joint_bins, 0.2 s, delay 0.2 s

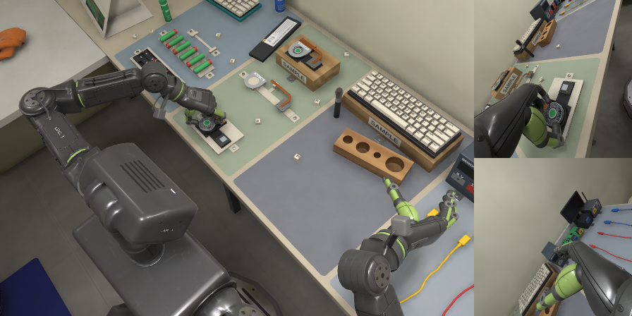R joints 47 60 -3 139 -130 93 -45, 456 -276 286, 76 60 -24, 56 -80 -24, 96, tips 15 -12 123, 21 106 124, 4 106 125, -13 107 122, -28 104 102. L joints 90 91 -91 121 100 -53 -18, 384 321 20, 1 0 -100, -71 71 0, 27, tips 16 -19 107, 16 -76 108, 6 -45 63, -10 -43 57, -22 -42 52. Torso joints 284. Base. Camera 3 -397 1067, 29 46 -84, 73 -68 -12

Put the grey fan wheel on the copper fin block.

128 128 128 128 128 128 128 255 128 128 128 128 128 128 128 128 128 128 128 128 128 128 128 127 128 127 128 127 130 128 31 128 128 128 128 128 128 128 128 128 128 128 128 128 128 128 128 128 128 128
